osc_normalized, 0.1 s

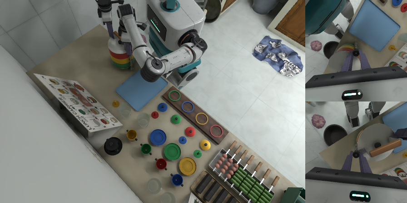R 357 -163 185, 0 0 -100, 36 93 0, 25. L 319 10 186, 1 0 -100, 53 85 0, 25. Base. Camera 568 676 1045, -23 -34 -91, -88 48 4

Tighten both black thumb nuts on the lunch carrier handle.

[0.000, 0.000, 0.000, 0.000, 0.000, -0.293, 1.00, 0.000, 0.000, 0.000, -0.003, 0.000, -0.322, 1.00, 0.000, 0.000, 0.000]
